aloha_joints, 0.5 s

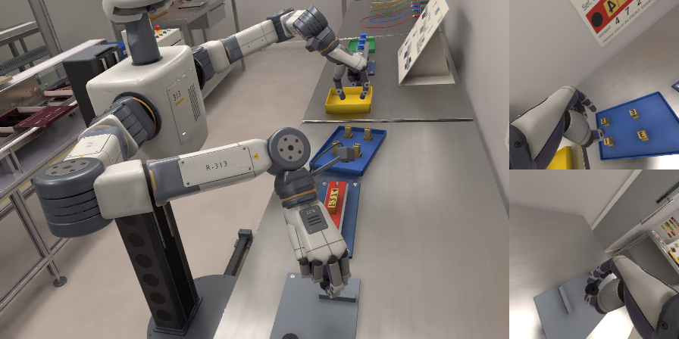R joints 114 68 -114 105 61 -87 93, 551 -441 89, 0 0 -100, 57 -82 0, 18, tips 15 28 124, 24 60 126, 6 63 125, -10 40 58, -21 40 53. L joints 100 50 -83 116 68 -85 65, 541 177 161, 0 0 -100, -100 1 0, 22, tips 15 -21 124, 15 -73 125, 6 -43 74, -10 -40 66, -21 -39 60. Torso joints 653. Base. Camera 639 -942 612, -30 81 -51, 95 27 -14
[1.744, 0.881, -1.450, 2.031, 1.193, -1.483, 1.142, 0.23, 0.015, -0.021, 0.124, 0.015, -0.073, 0.125, 0.006, -0.043, 0.074, -0.010, -0.040, 0.066, -0.021, -0.039, 0.060, 1.982, 1.181, -1.987, 1.836, 1.062, -1.520, 1.620, 0.19, 0.015, 0.028, 0.124, 0.024, 0.060, 0.126, 0.006, 0.063, 0.125, -0.010, 0.040, 0.058, -0.021, 0.040, 0.053, 0.653, 0.000, 0.000, 0.000]

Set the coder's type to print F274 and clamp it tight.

[1.742, 0.882, -1.451, 2.033, 1.190, -1.481, 1.143, 0.23, 0.015, -0.020, 0.124, 0.015, -0.073, 0.125, 0.006, -0.043, 0.073, -0.010, -0.040, 0.066, -0.022, -0.039, 0.059, 1.975, 0.956, -1.953, 1.956, 1.159, -1.669, 1.912, 0.04, 0.016, 0.042, 0.120, 0.022, 0.053, 0.123, 0.006, 0.056, 0.123, -0.010, 0.041, 0.057, -0.021, 0.042, 0.051, 0.654, 0.000, 0.000, 0.000]
